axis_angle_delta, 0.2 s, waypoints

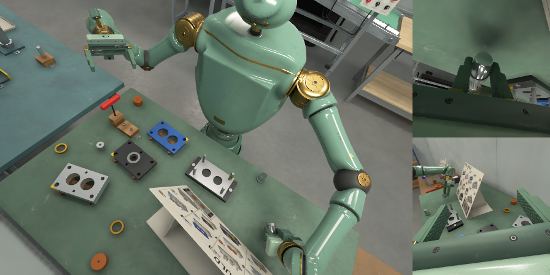R 392 -309 338, 53 84 -7, 84 -52 12, 110. L 441 393 57, -49 -26 -83, 47 -88 0, 29. Base. Camera 726 178 798, -52 -20 -83, -54 83 14

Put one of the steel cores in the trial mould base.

right position: 0.0 0.0 0.0
left position: 0.1 0.0 2.8; rotation: -0.61 0.78 -0.12 0.3; gripper: 0.0
